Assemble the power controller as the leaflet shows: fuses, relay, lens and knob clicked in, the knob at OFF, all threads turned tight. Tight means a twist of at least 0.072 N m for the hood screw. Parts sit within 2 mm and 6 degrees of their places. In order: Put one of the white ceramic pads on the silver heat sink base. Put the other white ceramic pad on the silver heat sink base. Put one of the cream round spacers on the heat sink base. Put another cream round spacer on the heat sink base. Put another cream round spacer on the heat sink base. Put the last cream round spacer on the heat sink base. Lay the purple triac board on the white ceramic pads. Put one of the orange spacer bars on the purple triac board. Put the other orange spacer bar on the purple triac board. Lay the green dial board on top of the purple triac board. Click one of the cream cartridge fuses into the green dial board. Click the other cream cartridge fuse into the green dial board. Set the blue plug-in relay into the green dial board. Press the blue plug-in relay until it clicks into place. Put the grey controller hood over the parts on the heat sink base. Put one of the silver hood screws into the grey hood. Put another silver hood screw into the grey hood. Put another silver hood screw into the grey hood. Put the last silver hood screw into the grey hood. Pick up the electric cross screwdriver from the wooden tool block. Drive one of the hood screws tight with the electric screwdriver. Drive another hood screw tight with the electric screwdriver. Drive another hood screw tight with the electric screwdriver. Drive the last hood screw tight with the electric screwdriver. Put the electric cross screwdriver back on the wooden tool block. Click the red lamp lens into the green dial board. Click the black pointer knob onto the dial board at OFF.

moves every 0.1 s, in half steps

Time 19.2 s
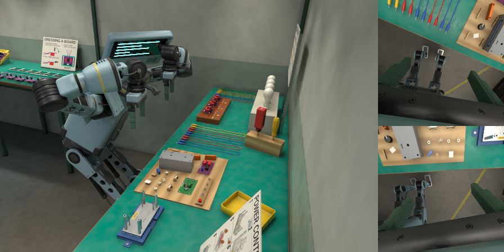C526 R454617502501600500486500401110e384581474 L480617583500600500486500401110e496596650

hold
B501497497
B503491489
B505483478
B507476469
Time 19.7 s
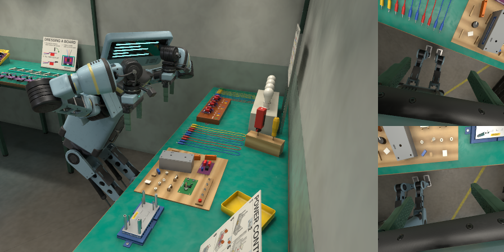C526 R450617494501600500481500402110e380581471 L480617574500600500482500402110e498596642

B509472464
B509471464
B508473467
B507479473
B505487482
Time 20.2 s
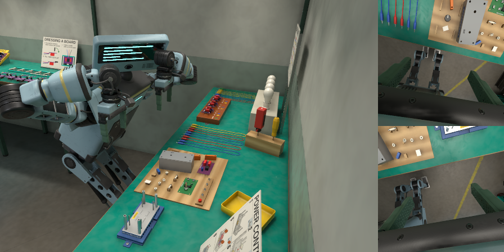C526 R437617473501600500470501405110e364581458 L476617548500600500470500405110e503596613

B502495492
hold
hold
hold
hold
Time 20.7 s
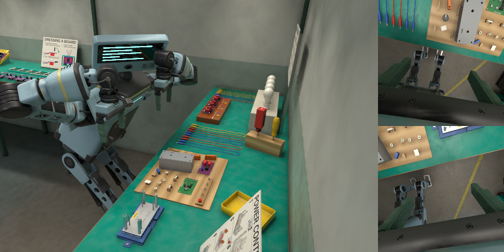C526 R436617473501600500469500405110e362581458 L476617548500600500469500405110e504596610

hold
hold
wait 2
R500502498
R498504496502502498500
R497506494504504498500
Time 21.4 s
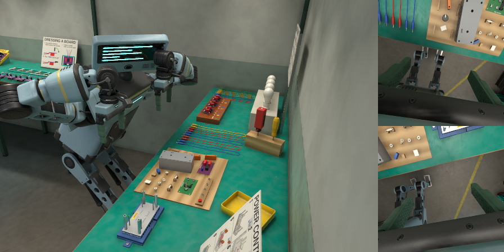C526 R436617472501600501468501405110e362582457 L476617548500600500469500405110e504596610

R495510491504506498500
R495512489504508496500e489520495
R495516489506508497500e487522494
R495520489506508497500e489530491
R497524488509508495500e491536489
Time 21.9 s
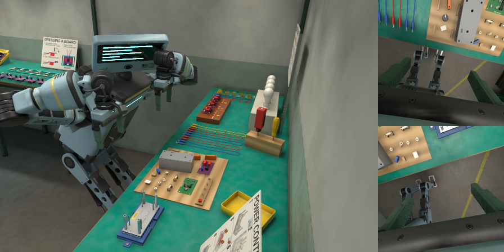C526 R435621469504600506462507408110e359589455 L476617548500600500469500405110e504596610

R501526490511508495500e493540487
R503528492511508495500e498544486
R505530495510506497500e502546484
R510532497510506497500e506548483
R514534500510506497500e512548483
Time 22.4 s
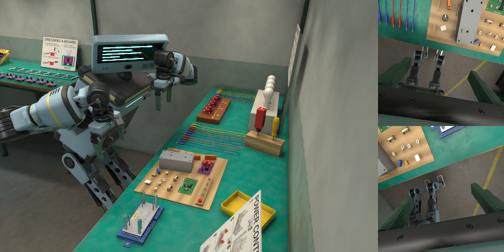C526 R436629467509598516456518412110e359601451 L476617548500600500469500405110e504596610

R518534504510502497500e520550482
R523534511508500499500e524548481
R528534515508500499500e530544481
R532532518508498501500e536538482
R534528520504496500500e543532481
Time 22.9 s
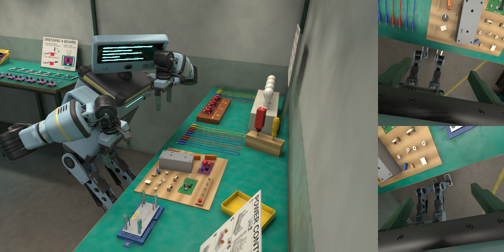C526 R443639470510596525455527415110e366614446 L476617548500600500469500405110e504596610

R535526524502494500500
R535522526500494502500
R535518528498494502500e552512488 Le498500500
R535514528496492502500e549500492 Le500500502
R533512528494492503500e553496492
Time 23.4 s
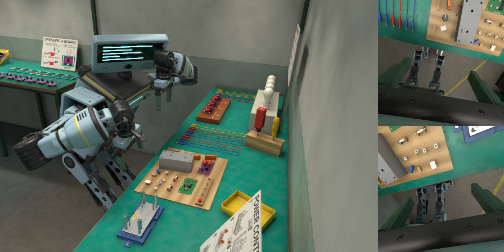C526 R452645477507597525460526412110e380619442 L476617548500600500469500405110e504596610

R531512526492492503500e551492494 Le500500502
R529508524490492503500e547488495
R526504521490494503500e544484499 Le500502500
R522504519488494503500e540480503
R518502514488496503500e536476502 Le500500500
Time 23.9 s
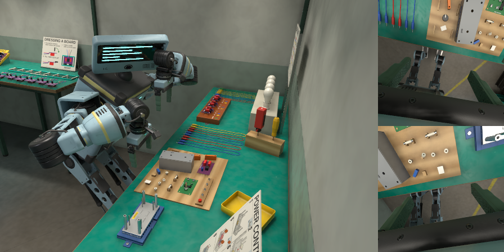C526 R460647484503599516466516407110e393615442 L476617548500600500469500405110e504596610

R517500512488496503500e532474504
R515500508488496501500e528476505
R511500505488498501500e524480505
R509498505488498501500e522482505
R508498503490498501500e516482504
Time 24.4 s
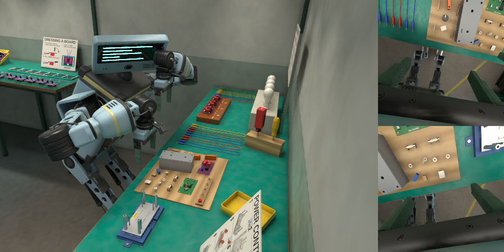C526 R464647486501600504469504405110e401609443 L476617548500600500469500405110e504596610

R506498501494500501500e513482506
R504498500496500502500e506484503
R502500500496500500500e506492503
hold
hold
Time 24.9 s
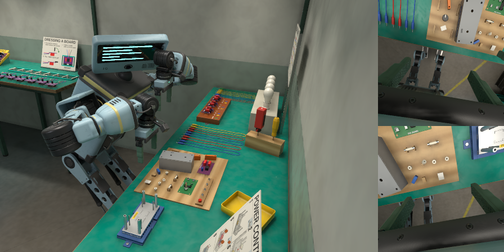C526 R465647487500600500469500405110e403606444 L476617548500600500469500405110e504596611

R500504500500500500491 L502500502
R500518500 L506504517e507492523
R500536500500500500460 L512508534e513484544
R500558500500500500460 L513510540e516486554
R502572500500500500460 L509506525
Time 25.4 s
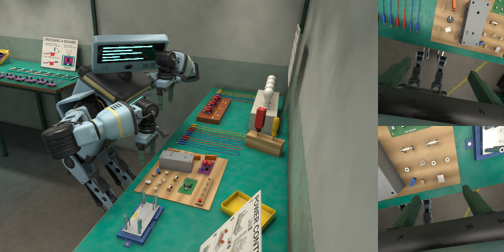C526 R465655487500600500469500405072e402609443 L478618554500600500469500405110e506593618

R500550498
R500518498 L500500500
hold
hold
hold
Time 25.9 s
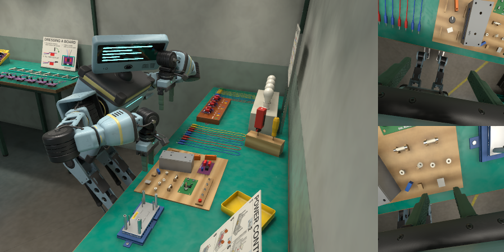C526 R465661487500600500469500405047e402611443 L479619555500600500469500405110e506593620

hold
R498514500502500500494 L512510501e502494514
R498530500502500500481 L528522505e505488529
R498548500 L544532521e508486549
R496558500502500498500 L552536538e510484570
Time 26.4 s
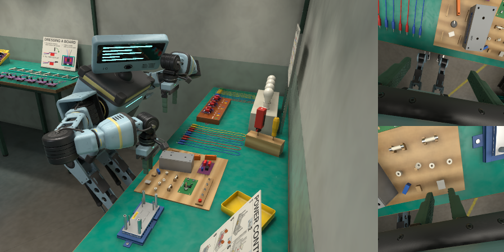C526 R464667486500600501469500405028e401613442 L484623557500600500469500405110e507591626

R496552502 L550534558e513496580
R498536502 L540526571e514510584
R500518500 L531522580e512520584
L524516583e506518585
L518512585e495504590
